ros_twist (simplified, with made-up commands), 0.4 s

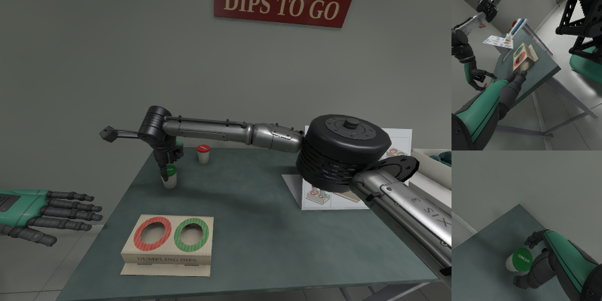R 647 76 844, 0 1 -100, 100 0 0, 72, tips 15 3 124, 23 91 125, 6 90 125, -10 40 66, -22 39 59. L 495 314 796, 15 -16 -98, 8 99 -15, 29, tips 55 -104 75, 27 -143 97, 5 -153 103, -17 -143 100, -40 -123 85. Base. Camera 228 -19 1170, 82 -20 -53, -19 -98 6

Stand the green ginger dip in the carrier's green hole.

right_twist: {linear: {x: 0.001, y: 0.001, z: -0.021}, angular: {x: 0.00, y: 0.00, z: 0.00}}
right_gripper: {position: 0.053}
right_thumb: {thumb_x: 0.000, thumb_y: 0.019, thumb_z: 0.000}
right_index: {index_x: 0.001, index_y: -0.017, index_z: 0.000}
right_middle: {middle_x: 0.000, middle_y: -0.017, middle_z: 0.000}
right_ring: {ring_x: 0.000, ring_y: 0.000, ring_z: -0.002}
right_little: {little_x: 0.002, little_y: 0.000, little_z: -0.003}
left_twist: {linear: {x: 0.000, y: 0.000, z: 0.000}, angular: {x: 0.00, y: 0.00, z: 0.00}}
left_gripper: {position: 0.029}
left_thumb: {thumb_x: 0.000, thumb_y: 0.000, thumb_z: 0.000}
left_index: {index_x: 0.000, index_y: 0.000, index_z: 0.000}
left_middle: {middle_x: 0.000, middle_y: 0.000, middle_z: 0.000}
left_ring: {ring_x: 0.000, ring_y: 0.000, ring_z: 0.000}
left_little: {little_x: 0.000, little_y: 0.000, little_z: 0.000}
cmd_vel: {linear: {x: 0.000, y: 0.000}, angular: {z: 0.000}}
